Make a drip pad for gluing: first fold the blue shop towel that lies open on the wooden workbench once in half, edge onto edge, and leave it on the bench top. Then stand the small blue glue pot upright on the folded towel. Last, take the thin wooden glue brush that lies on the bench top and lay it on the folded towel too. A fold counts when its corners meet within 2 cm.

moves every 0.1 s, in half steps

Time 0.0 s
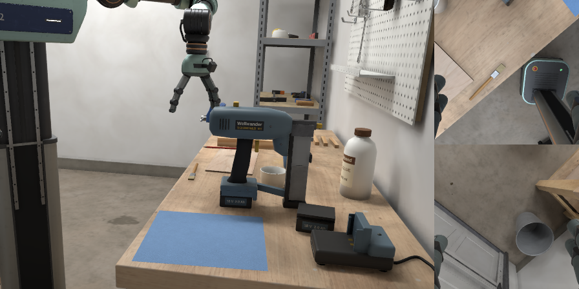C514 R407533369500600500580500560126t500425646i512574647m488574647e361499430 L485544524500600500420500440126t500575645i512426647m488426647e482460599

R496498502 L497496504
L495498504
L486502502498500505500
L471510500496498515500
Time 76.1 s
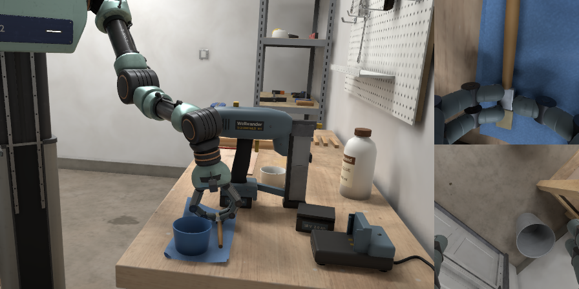C514 R407540369500600500580500560126t500425646i512574647m488574647e361506430 L504602458520598504402520497006t500514629i512490630m488491630e444530518

Lt500500501i500499501m500504501
Lt500499499i500501499m500499500
Lt500498498i500503498m500500499
Lt500497498
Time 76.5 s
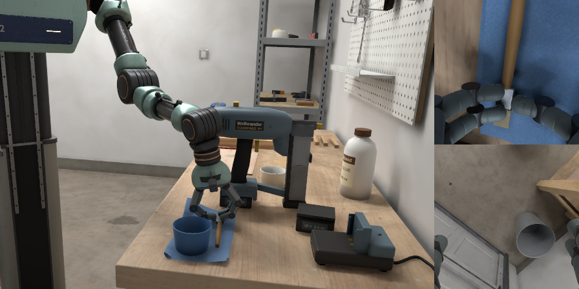C514 R407540369500600500580500560126t500425646i512574647m488574647e361506430 L504602457520598504402520497004t500513629i512490630m488493630e444530518

Lt500496498m500502499
hold
hold
Li500502500
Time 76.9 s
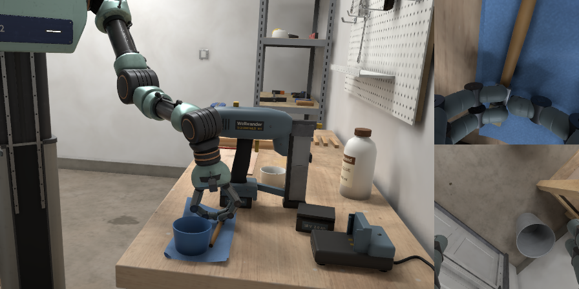C514 R407540369500600500580500560126t500425646i512574647m488574647e361506430 L504602457520598504402520497000t500510628i512493629m488494630e444530518

L499498503t500499500m500501500
hold
Lt500500501i500500501m500500501
Lt500503501i500496501m500496501
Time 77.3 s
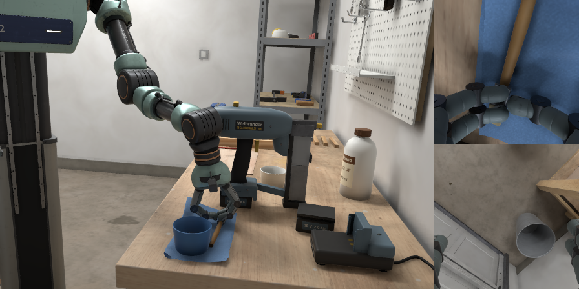C514 R407540369500600500580500560126t500425646i512574647m488574647e361506430 L504602458520598504402520497000t500509628i512494629m488495630e444530518

Lt500509502i500489502m500488501
Lt500514501i500485501m500484500
Lm500486500
Li500488500
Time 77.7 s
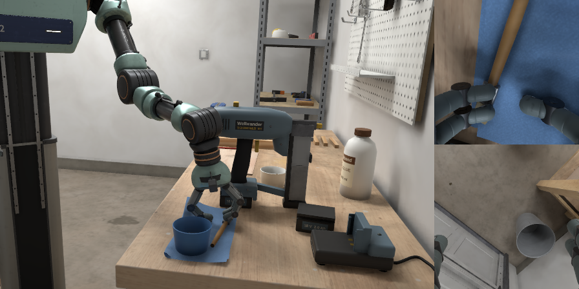C514 R407540369500600500580500560126t500425646i512574647m488574647e361506430 L504602458520598504402520497025t500522630i512480630m488480630e444530518

Lt500503500i500495501
hold
hold
Li500501500
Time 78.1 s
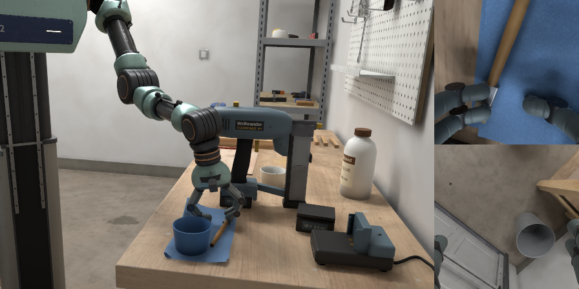C514 R407540369500600500580500560126t500425646i512574647m488574647e361506430 L504602458520598504402520497030t500524630i512476631m488477630e444530518

L499494503
L497478504
L495458504
L493440508502498499500
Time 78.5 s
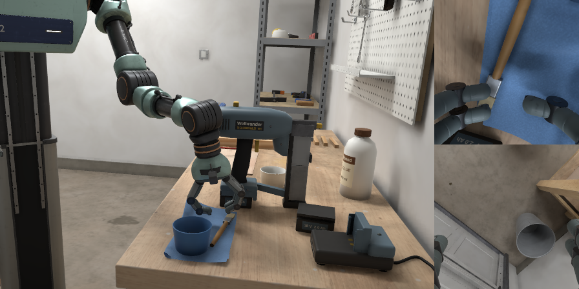C514 R407540369500600500580500560126t500425646i512574647m488574647e361506430 L504596458520598504402520497030t500524630i512477631m488477630e444531519

L488426512504498500500
L484418514505500502500
L482420517507500501500
L483432517506498499500
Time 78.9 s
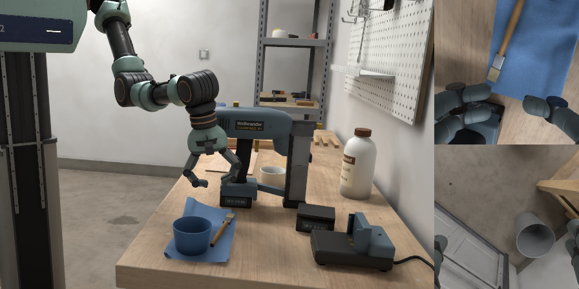C514 R407540369500600500580500560126t500425646i512574647m488574647e361506430 L501579461520598508402520497030t500524630i512477631m488477630e442533520

L485446516504498500500
L491468509
L497488504503500501500
hold
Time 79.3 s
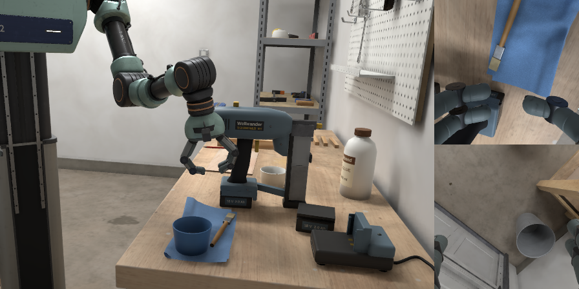C514 R407540369500600500580500560126t500425646i512574647m488574647e361506430 L499574462519598510402520497030t500524630i512477631m488477630e441533520

L499498503
hold
hold
Lt500505505i500495505m500495505
Lt500518514i500481514m500480514
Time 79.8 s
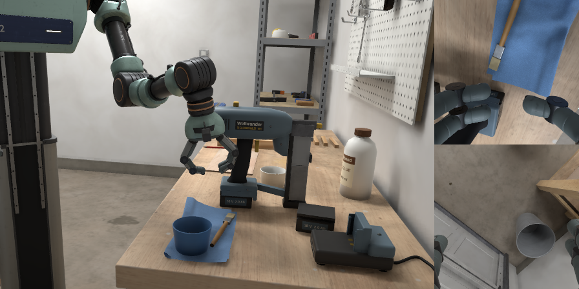C514 R407540369500600500580500560126t500425646i512574647m488574647e361506430 L499574462519598510402520497032t500525631i512476632m488477631e441533520

Lt500538517i500462516m500462517
Lt500543510i500458510m500457510
Li500472503m500472503
Lt500517498m500487499
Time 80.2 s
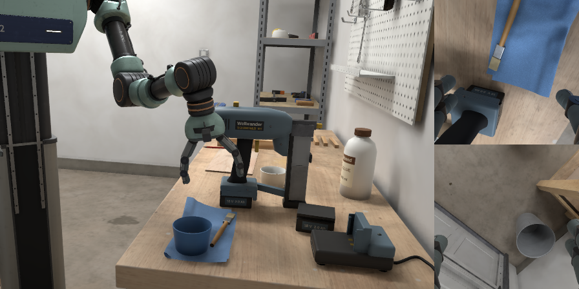C514 R407540369500600500580500560126t500425646i512574647m488574647e361506430 L499574462519598510402520497118t500569647i512433648m488433648e441533520

Li500493499m500493499
hold
Li500497499m500498499
Lt500506497i500495498
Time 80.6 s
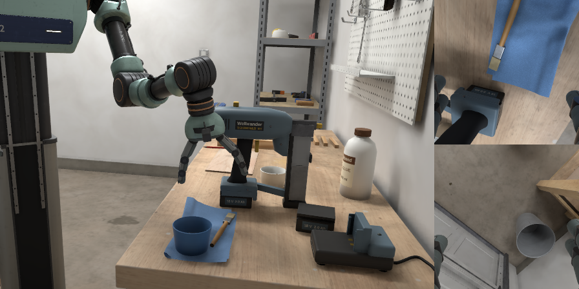C514 R407540369500600500580500560126t500425646i512574647m488574647e361506430 L499574462519598510402520497126t500576645i512426647m488427646e441533520

Li500495498
Lt500506497i500495498m500502500
Lt500505497i500495498
Lt500505497i500495498m500503501
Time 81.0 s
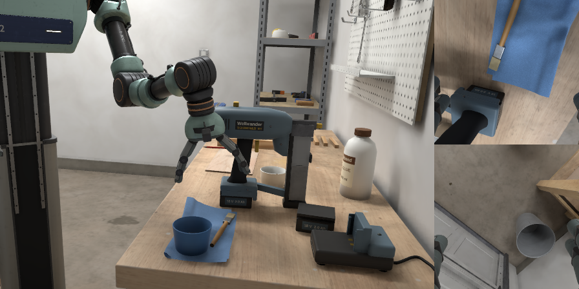C514 R407540369500600500580500560126t500425646i512574647m488574647e361506430 L499574462519598510402520497126t500583642i512420644m488429646e441533520

Lt500505497i500496498m500503501
Lt500505497
Lt500505497
Lt500504497
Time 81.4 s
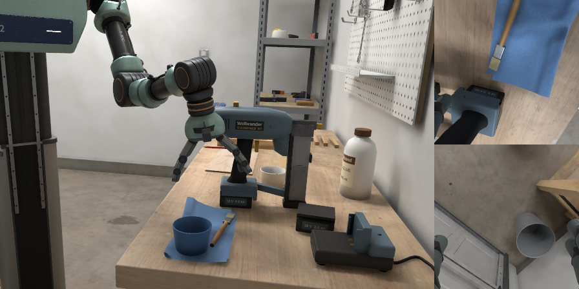C514 R407540369500600500580500560126t500425646i512574647m488574647e361506430 L499574462519598510402520497126t500589638i512417643m488432647e441533520

Lt500504498m500501500
Lt500503498
Lm500501500
L499500503500498500500t500502498m500501500
L493518508503492507500m500501500
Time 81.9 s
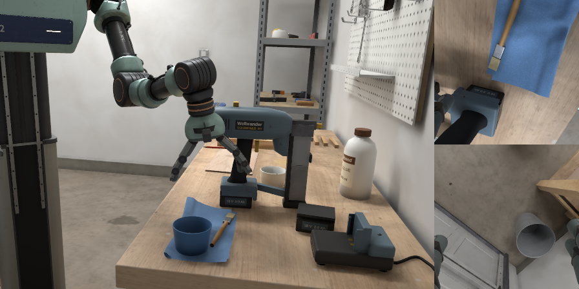C514 R407540369500600500580500560126t500425646i512574647m488574647e361506430 L499575463519598510402519496126t500592635i512417643m488433647e441533520

L486540513507484514500t500501499m500501500
L482556517508480521500m500501500
L483566519508480521500m500501500
L485564516506484517500m500501500
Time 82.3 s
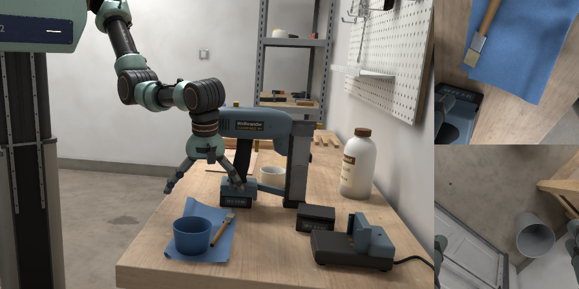C514 R407540369500600500580500560126t500425646i512574647m488574647e361506430 L496588466503598518402506483126t500593635i512417643m488435648e444531519

L488560512504488514500m500501500
L493546508502494508500m500501500
L495534504499498503500m500501500
L495520504m500501500
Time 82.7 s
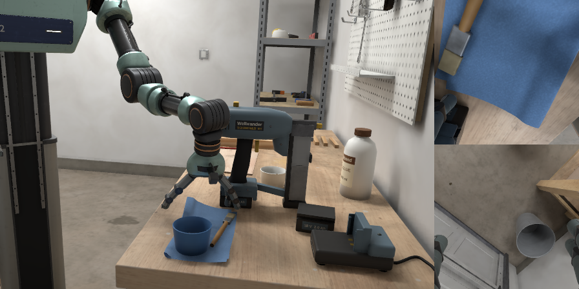C514 R407540369500600500580500560126t500425646i512574647m488574647e361506430 L494597467497598519402501479126t500593635i512417643m488436648e447529518

Lm500501500
Lm500501500
Lm500501500
L498498501m500505500
L500498496503496501500m500505500
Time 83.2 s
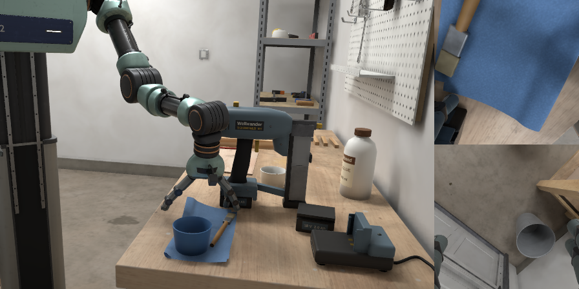C514 R407540369500600500580500560126t500425646i512574647m488574647e361506430 L494598467497598519402501478126t500593635i512417643m488439648e447529518

L500500491505492502500m500505499
Lm500505499
L497498499m500505499
Lm500504500
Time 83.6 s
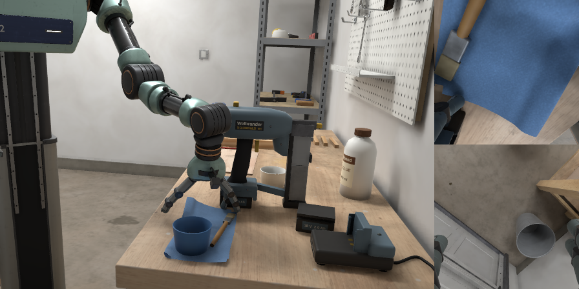C514 R407540369500600500580500560126t500425646i512574647m488574647e361506430 L494598466495598521403501475126t500593635i512417643m488446647e448526515

hold
L497498504m500501500
L497504504
L499512503
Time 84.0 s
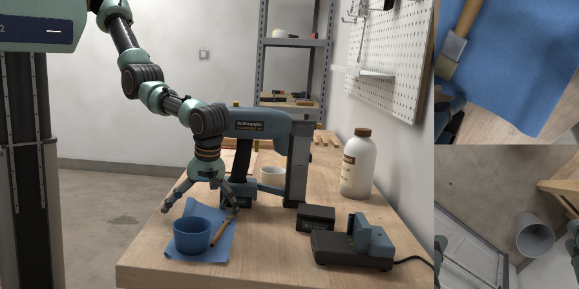C514 R407540369500600500580500560126t500425646i512574647m488574647e361506430 L494599466495598521403501475126t500593635i512417643m488447647e448526515

L498512501
L498508501
hold
L497504504
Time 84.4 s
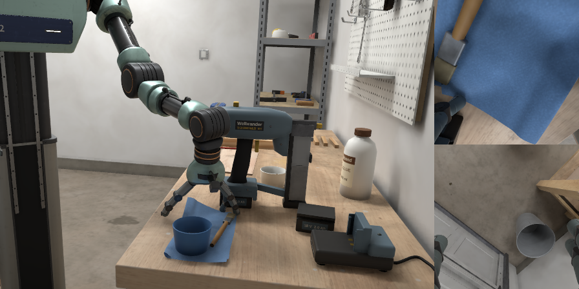C514 R406540369500600500580500560126t500425646i512574647m488574647e361506430 L494600466496598521403502475126t500593635i512417643m488447646e448526515

hold
Lm500501501
Lm500494501
Lm500493500
Lm500491500
Lm500489499
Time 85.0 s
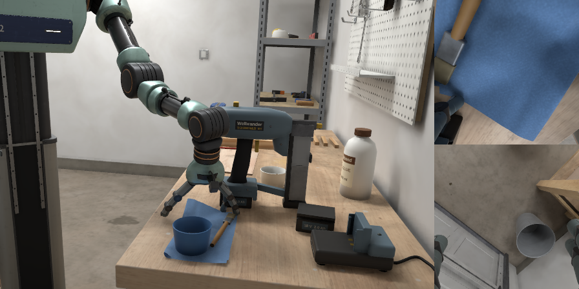C514 R406540369500600500580500560126t500425646i512574647m488574647e361506430 L494600466496598521403502475126t500593635i512417643m488444647e448526515

Lm500488498
Lm500488498
Lm500490498
Lm500495500
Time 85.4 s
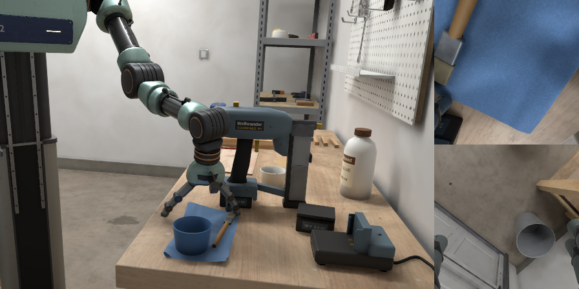C514 R407540369500600500580500560126t500425646i512574647m488574647e361506430 L494601466496598521403502475126t500593635i512416642m488430645e448526515

Lm500502501
Lm500505502
hold
Lm500503501
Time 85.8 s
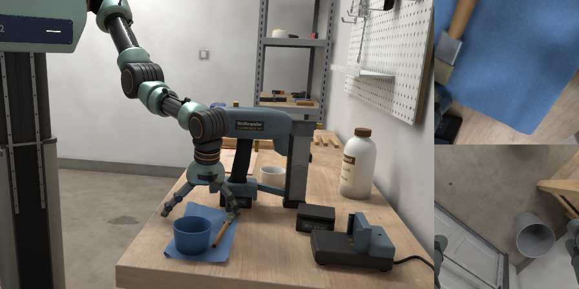C514 R407540369500600500580500560126t500425646i512574647m488574647e361506430 L494601466496598521403502475126t500593635i512416642m488432646e448526515

hold
L497498504m500503500
L497484504m500505501
L496466502499500498500m500503501
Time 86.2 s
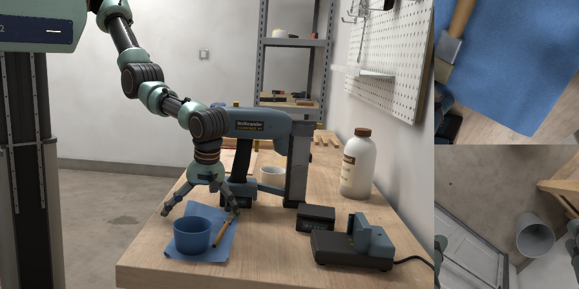C514 R407540369500600500580500560126t500425646i512574647m488574647e361506430 L494600466496598521403501476126t500593635i512416642m488435646e448526515

L496440497497500493500m500499500
L491424491495502489500
L488410484493504481500m500497500
L486410480491506476500m500498500
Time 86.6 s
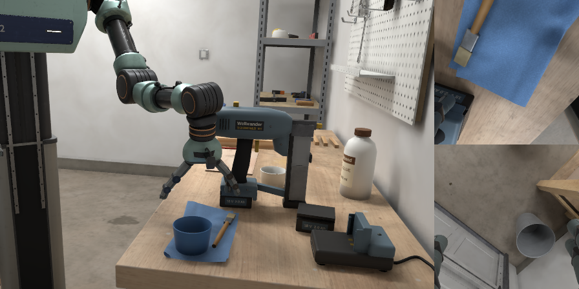C514 R407540369500600500580500560126t500425646i512574647m488574647e361506430 L494585464505598518403509477126t500593635i512417642m488434647e443531517

L486420480491508476500
L488440484492506479500
L493466490496504486500
hold
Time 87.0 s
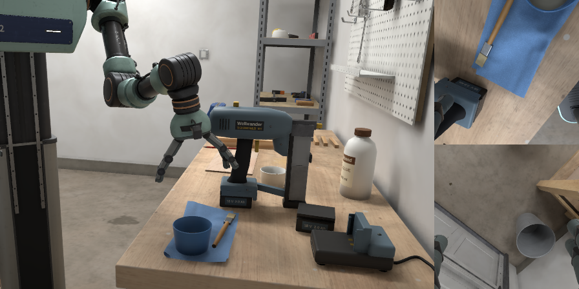C514 R407540369500600500580500560126t500425646i512574647m488574647e361506430 L492572459520597511405522480126t500593635i512417642m488433647e435533516

L501498502500500500500
hold
L499498503
hold
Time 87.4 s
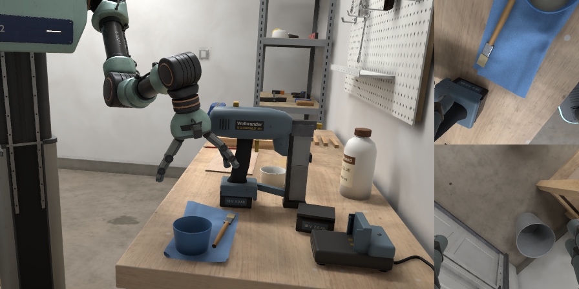C514 R407540369500600500580500560126t500425646i512574647m488574647e361506430 L492572459520597511405522480126t500593635i512417642m488433647e435533516

hold
hold
hold
hold
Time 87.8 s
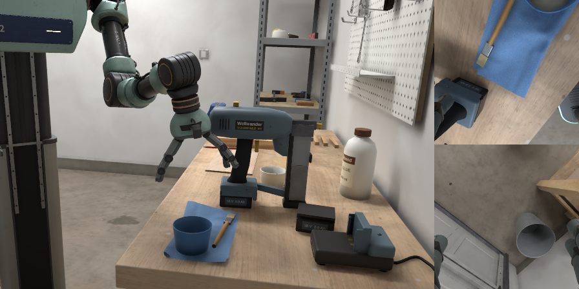C514 R407540369500600500580500560126t500425646i512574647m488574647e361506430 L492572459520597511405522480126t500593635i512417642m488433647e435533516

hold
hold
hold
hold
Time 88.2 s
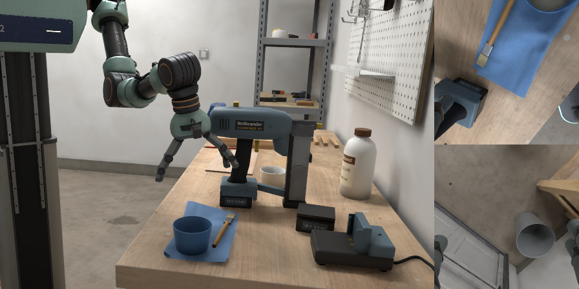C514 R407540369500600500580500560126t500425646i512574647m488574647e361506430 L492572459520597511405522480126t500593635i512417642m488433647e435533516

hold
hold
hold
hold
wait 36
done
